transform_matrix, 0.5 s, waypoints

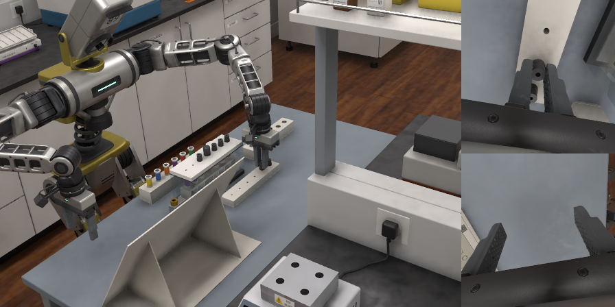R 380 -380 121, 0 0 -100, -100 0 0, 80. L 531 217 53, 0 0 -100, -100 0 0, 15. Base. Camera 1506 -1112 1071, -55 66 -51, 79 60 -7
right matrix: -0.004 -1.000 -0.004 0.380 -1.000 0.004 -0.001 -0.380 0.001 0.004 -1.000 0.121; gripper: 0.080
left matrix: 0.002 -1.000 -0.004 0.531 -1.000 -0.002 -0.003 0.217 0.003 0.004 -1.000 0.053; gripper: 0.015
base: 0.000 0.000 0.000

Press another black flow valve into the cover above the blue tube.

right matrix: -0.004 -1.000 -0.005 0.380 -1.000 0.004 -0.002 -0.380 0.002 0.005 -1.000 0.121; gripper: 0.081
left matrix: 0.002 -1.000 -0.005 0.527 -1.000 -0.002 -0.003 0.178 0.003 0.005 -1.000 0.111; gripper: 0.007
